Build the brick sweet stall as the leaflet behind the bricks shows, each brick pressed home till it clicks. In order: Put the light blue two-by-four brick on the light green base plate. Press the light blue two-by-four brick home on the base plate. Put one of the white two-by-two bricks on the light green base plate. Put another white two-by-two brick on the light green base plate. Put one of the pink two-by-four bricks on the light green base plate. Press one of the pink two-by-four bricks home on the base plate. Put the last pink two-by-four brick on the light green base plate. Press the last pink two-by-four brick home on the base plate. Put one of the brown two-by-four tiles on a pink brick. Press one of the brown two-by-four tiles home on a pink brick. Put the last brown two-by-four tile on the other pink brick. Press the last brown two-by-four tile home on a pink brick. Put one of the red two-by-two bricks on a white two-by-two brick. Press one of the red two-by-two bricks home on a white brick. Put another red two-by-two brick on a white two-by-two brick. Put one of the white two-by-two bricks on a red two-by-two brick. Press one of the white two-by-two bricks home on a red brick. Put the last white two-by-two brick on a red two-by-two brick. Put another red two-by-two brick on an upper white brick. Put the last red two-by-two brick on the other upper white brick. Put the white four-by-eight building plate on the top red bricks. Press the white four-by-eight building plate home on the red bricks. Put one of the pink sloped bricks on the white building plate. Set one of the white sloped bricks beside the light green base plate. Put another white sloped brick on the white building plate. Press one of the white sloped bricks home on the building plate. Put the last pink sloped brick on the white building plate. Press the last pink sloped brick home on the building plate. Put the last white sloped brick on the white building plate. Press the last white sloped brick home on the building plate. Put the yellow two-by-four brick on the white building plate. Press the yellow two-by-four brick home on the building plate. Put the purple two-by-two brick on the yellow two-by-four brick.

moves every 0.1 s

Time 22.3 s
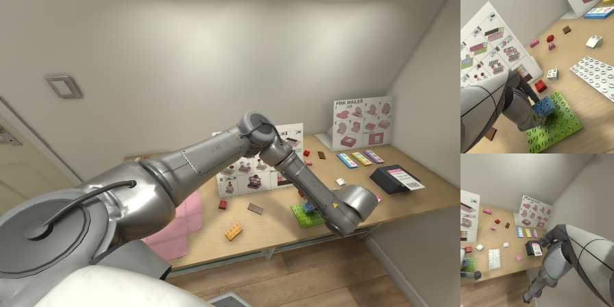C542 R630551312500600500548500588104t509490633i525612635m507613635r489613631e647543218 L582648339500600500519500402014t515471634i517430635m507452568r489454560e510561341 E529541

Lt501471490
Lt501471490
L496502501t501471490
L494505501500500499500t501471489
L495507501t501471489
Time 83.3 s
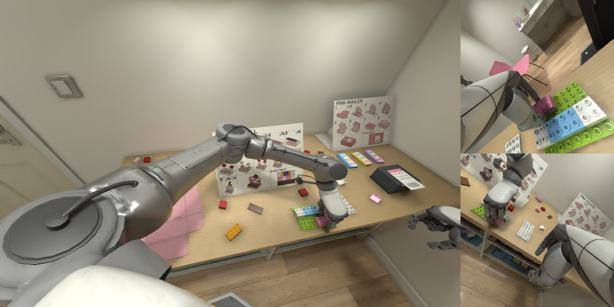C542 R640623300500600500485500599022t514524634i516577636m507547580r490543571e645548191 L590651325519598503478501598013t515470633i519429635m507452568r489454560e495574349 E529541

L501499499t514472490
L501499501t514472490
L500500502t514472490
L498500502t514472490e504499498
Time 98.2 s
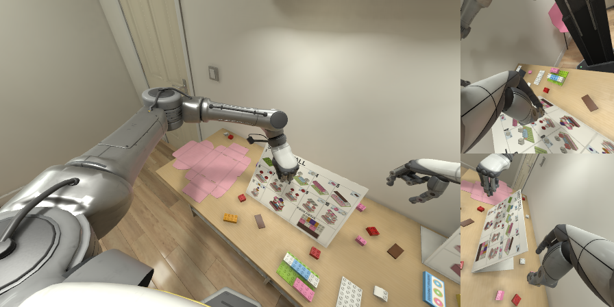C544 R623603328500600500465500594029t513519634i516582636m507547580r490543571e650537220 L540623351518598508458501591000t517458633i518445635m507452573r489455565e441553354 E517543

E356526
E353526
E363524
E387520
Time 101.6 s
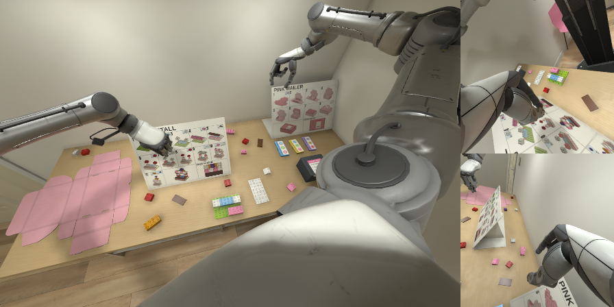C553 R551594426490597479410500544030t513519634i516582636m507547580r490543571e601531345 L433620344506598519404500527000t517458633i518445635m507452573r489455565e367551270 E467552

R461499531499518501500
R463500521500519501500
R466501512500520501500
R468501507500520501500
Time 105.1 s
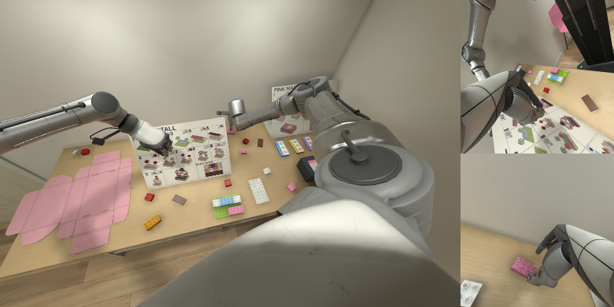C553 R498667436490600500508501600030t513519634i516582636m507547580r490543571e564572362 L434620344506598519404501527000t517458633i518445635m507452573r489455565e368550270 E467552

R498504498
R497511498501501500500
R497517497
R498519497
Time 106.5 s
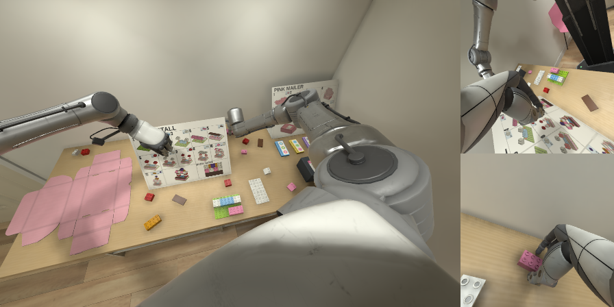C553 R497678436490600501508500600026t514521634i517581636m507547580r490543571e559581360 L434620344506598519404501527000t517458633i518445635m507452573r489455565e368550270 E467552

Rt501505500i500494500
Rt501505500i500494500
Ri500494500
Rt501505500i500494500
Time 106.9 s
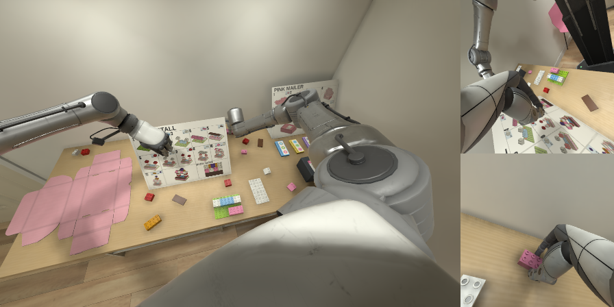C553 R497678436490600501508500600017t515527634i517574636m507547580r490543571e559581360 L434620344506598519404501527000t517458633i518445635m507452573r489455565e368550270 E467552

Rt501505500i500497500
Rt501510497i501489497m500500499r500500499
Rt502521494i503479493m500500496r500500497
Rt503530489i505470488
Rt503529490m500500497r500500497
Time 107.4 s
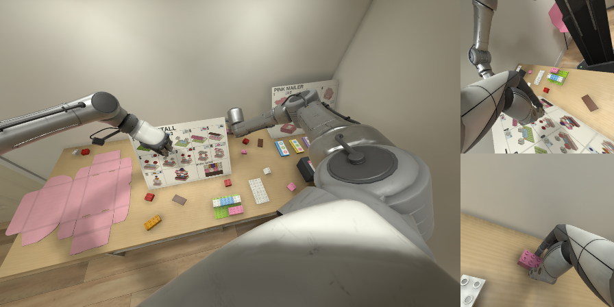C553 R497678436490600501508500600014t515529634i517571635m507547578r490543569e559581360 L434620344506598519404501527000t517458633i518445635m507452573r489455565e368550270 E467552

Rt503530489m500500497r500500497
Rt503529489i498471488m500500497r500500497
Rt503529490m500500497r500500497
R500497498t504529490m500500497r500500497
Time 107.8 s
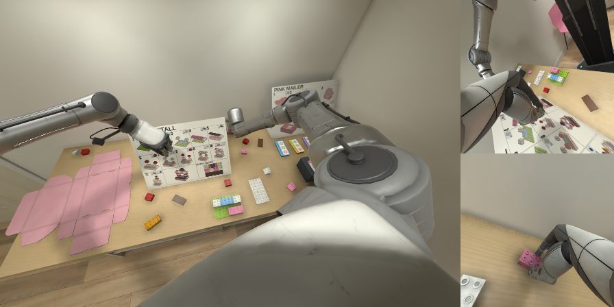C553 R497678436490600501508500600013t515529634i516571635m507547573r490544565e559581360 L434620344506598519404501527000t517458633i518445635m507452573r489455565e368550270 E467552

R500489498t504530489m500500497r500501497e498492503
R501478499500499500500t504530489i505472489m500500497r500501497
R502466499500496500500t504530489m500500497
R504458499500495501500t504530489m500501497r500501498
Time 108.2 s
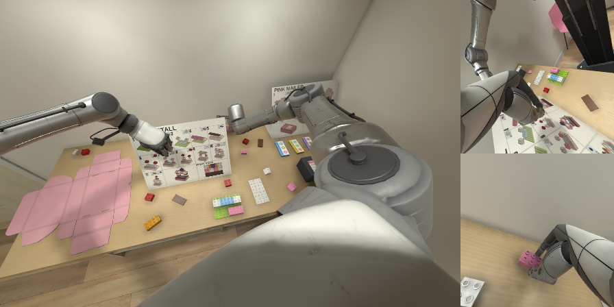C553 R497671435490600501506500600013t515529634i516571635m507547570r490544562e563575362 L434620344506598519404501527000t517458633i518445635m507452573r489455565e368550270 E467552

R505449500500493501500t504530489e517465505
R506444500500492500500t504530489m500501499r499502499e518460503
R505441499500491500500t504530489e518459501
R505440497499491501500t504530489e518461499
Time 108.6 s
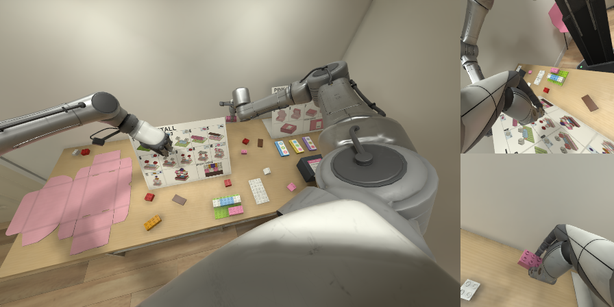C553 R499649436489599501496499600014t515530634i516571635m507548568r489546560e572559362 L434620344506598519404501527000t517458633i518445635m507452573r489455565e368550270 E467552

R505441496499490501500t503530489e517461497
R505440496499490500500t503530489e516460495
R505440495499489500500t503530489e515461493
R505441493499488501500t503530489e514465492
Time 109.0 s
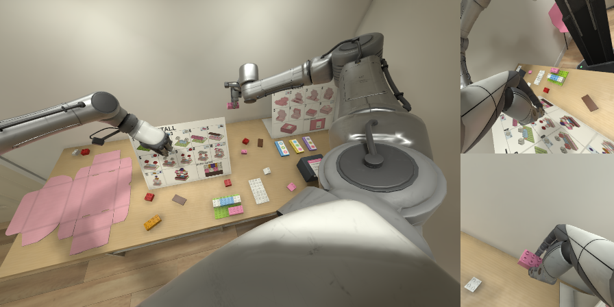C553 R501625435489599498482500598014t515530634i516571635m507548568r489547560e580543360 L434620344506598519404501527000t517458633i518445635m507452573r489455565e368550270 E467552

R505441490500486501500t503530489e514464490
R505443486500484500500t503530489i505471489e513467489
R503447482499482500500t503530489
R502452478499481501500t503530489
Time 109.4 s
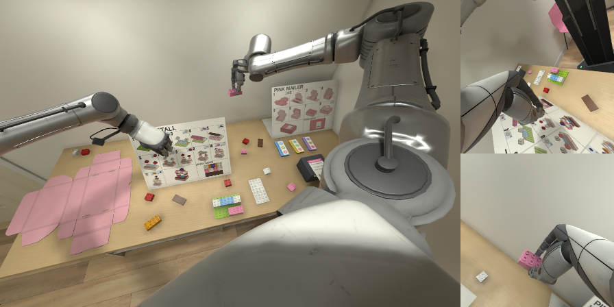C553 R503602430489599496461499592014t515530634i516571635m507548568r489547560e588529354 L434620344506598519404501527000t517458633i518445635m507452573r489455565e368550270 E467552

R501462474499481501500t503530490
R500475471499480501500t503530490
R498488468499480501500t503530490
R496497466499480501500t503530490
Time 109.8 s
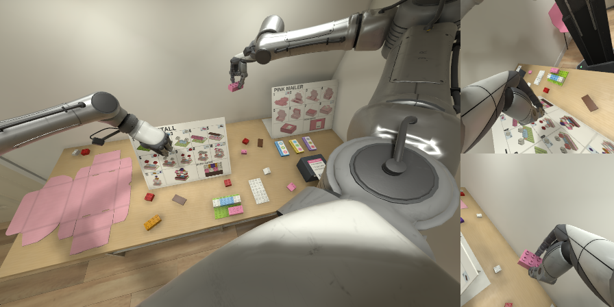C553 R503591419489599492437499578014t515530634i516571635m507548568r489547560e594523349 L434620344506598519404501527000t517458633i518445635m507452573r489455565e368550270 E467552

R495504464498480500500t503530489
R495507464498480500500t503530489
R494508465498480500500t503530489
R494508465499480501500t503530489
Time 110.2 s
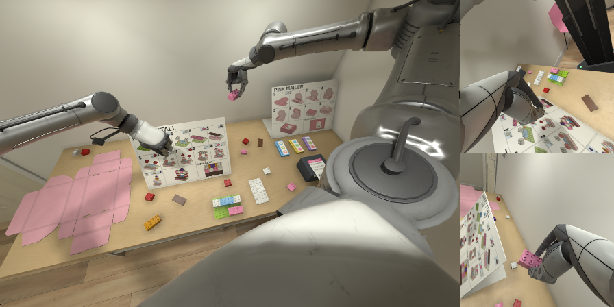C553 R502594405491599488418500557014t515530634i516571635m507548568r489547560e597523346 L434620344506598519404501527000t517458633i518445635m507452573r489455565e368550270 E467552

R494509465499480501500t502530489
R494509466498480500500t502529489
R494509467498480500500t502529489e494501505
R493509467498480500500t502529489
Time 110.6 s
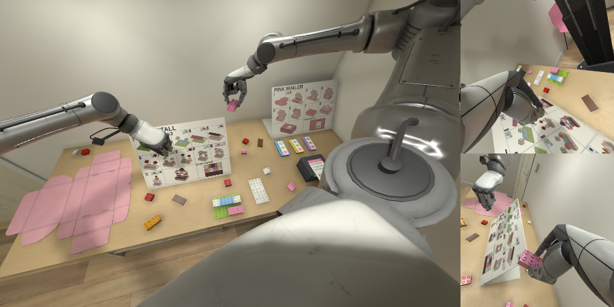C553 R500598391494599485405499532014t515530634i516571635m507548568r489547560e598523346 L434620344506598519404501527000t517458633i518445635m507452573r489455565e367550270 E467552

R493509467498480500500t502529489
R493510468498480500500t502529490
R493510468499480500500t502529490
R492510468499480500500t502529490
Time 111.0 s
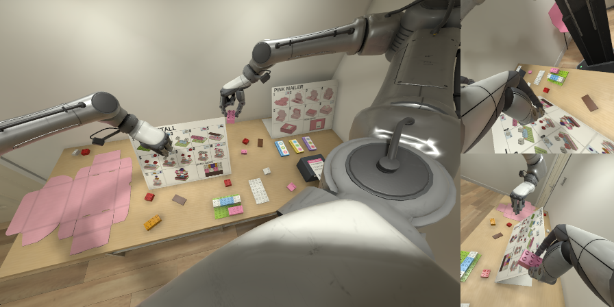C553 R497602378499598482400500504014t515530634i516571635m507548568r489547560e596525348 L434620344506598519404501527000t517458633i518445635m507452573r489455565e368550270 E467552

R492509469499481500500t502529490
R493509469498481499500t502529490
R493509469498481499500t502529490
R492509469499480499500t502529489
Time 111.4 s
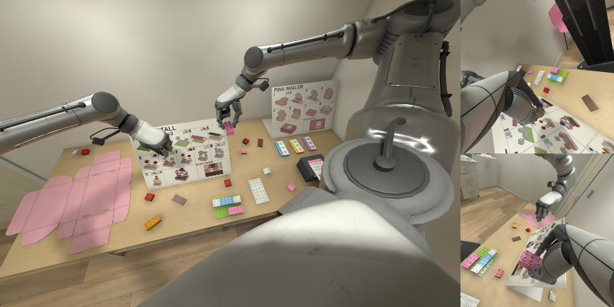C553 R495606366505598481403500476014t515530634i516571635m507548568r489547560e592528351 L434620344506598519404501527000t517458633i518445635m507452573r489455565e368550270 E467552

R492508469499480500500t502529489e483507512
R492507468499480500500t502529490e481505512
R493506467499481499500t502529490
R492505466499481499500t502529490
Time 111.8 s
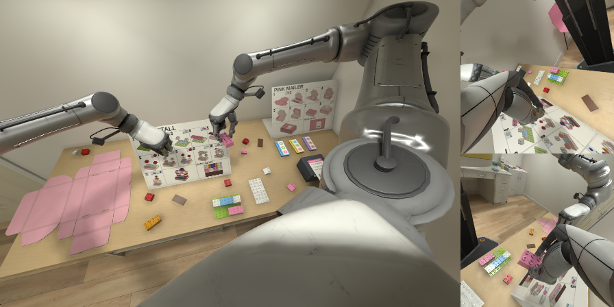C553 R492609354510598482413500450014t515530634i516571635m507548568r489547560e586530355 L434620344506598519404501527000t517458633i518445635m507452573r489455565e368550270 E467552

R492503466499480499500t502529489
R492502465498480499500t502529489
R492500463498481499500t502529490
R492498462499481499500t502529490
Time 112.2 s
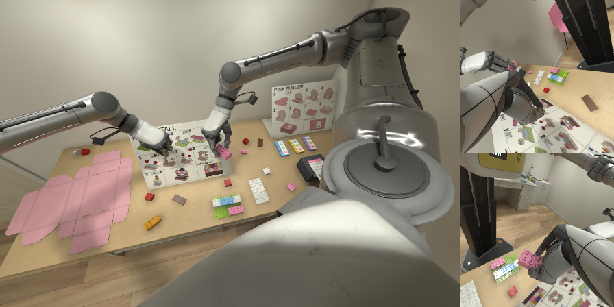C553 R489611340516597484431500428014t515530634i516571635m507548568r489547560e578533360 L434620344506598519404501527000t517458633i518445635m507452573r489455565e368550270 E467552

R492495460499481499500t501529490e471501511
R492494458499480499500t501529489
R494503460500480499500t501529489
R495515465500481500500t501529489
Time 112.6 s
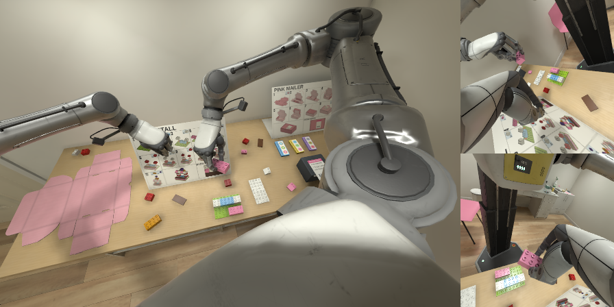C553 R486610324521597490454501411014t515530634i516571635m507548568r489547560e566534364 L434620344506598519404501527000t517458633i518445635m507452573r489455565e368550270 E467552

R497529470500481502500t501529490
R499540475500481503500t501529490e468529508
R500548479501482504500t501529490e471533507
R501552481501482504500t501529490e473537504
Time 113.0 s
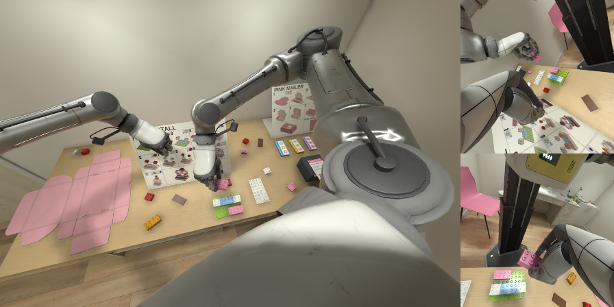C553 R486625314520598496479500402014t515530634i516571635m507548568r489547560e553544368 L434620344506598519404501527000t517458633i518445635m507452573r489455565e368550270 E467552

R502554483501483505500t501529489e477540501
R503555486501484505500t501529489e480542498
R503553489501485505500t501529489e483540496
R503552490500486504500t501529490e483537495
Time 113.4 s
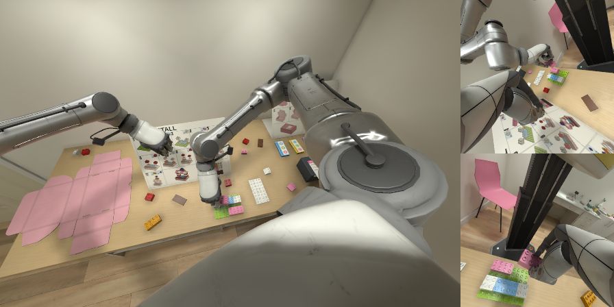C553 R486649309515599500503500400014t515530634i516571635m507548568r489547560e545562367 L434620344506598519404501527000t517458633i518445635m507452573r489455565e368551270 E467552

R502545492500488504500t501529490
R502538493500491504500t501529490
R502529495500494503500t501529490
R501522497501496502500t501529489
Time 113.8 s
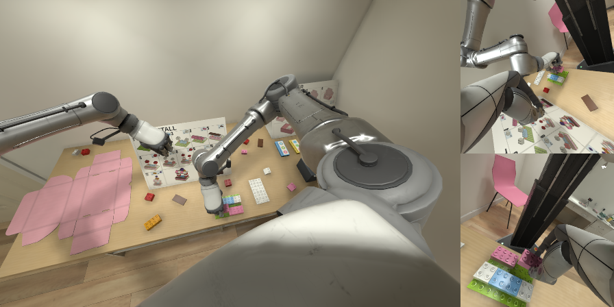C553 R487666306510599501517499401014t515530634i516571635m507548568r489547560e541573365 L434620344506598519404501527000t517458633i518445635m507452573r489455565e368550270 E467552

R501512499t501529489
Rt501529489
R500499499t501529490
Rt501529490i505470488
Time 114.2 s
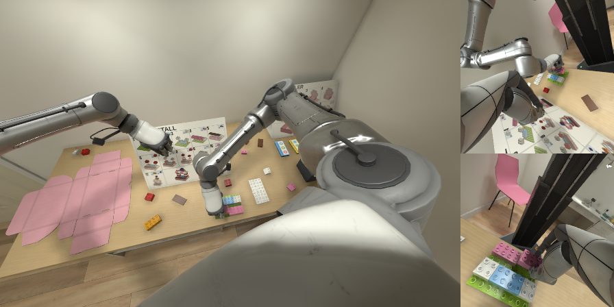C553 R487669306509600502518501402014t515530634i516571635m507548568r489547560e540575364 L434620344506598519404501527000t517458633i518445635m507452573r489455565e368550270 E467552

R500500498t501529490
R499502496499501500500t501529490
R497505495t500529490
R498509496t500529490
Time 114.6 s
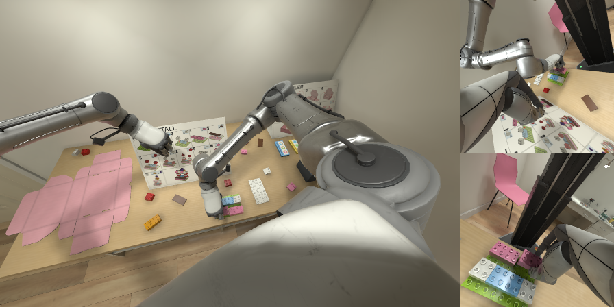C553 R486671305509600501518499402014t515530634i517571635m507548568r489547560e540577364 L434620344506598519404501527000t517458633i518445635m507452573r489455565e368551270 E467552

R500512498t500529489
R503511499t500529489
R504508500500500500500t500529489
R504505500t500529490
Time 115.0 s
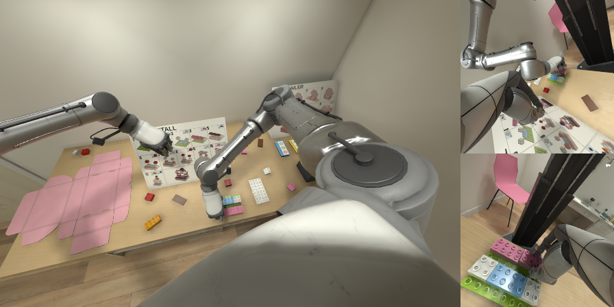C553 R487675305510600501517499402014t515530634i517571635m507548568r489547560e540580363 L434620344506598519404501527000t517458633i518445635m507452573r489455565e368550270 E467552

R503503500t500529490
R501501500t500529490
R500500501t500529490
R500500502t500529490
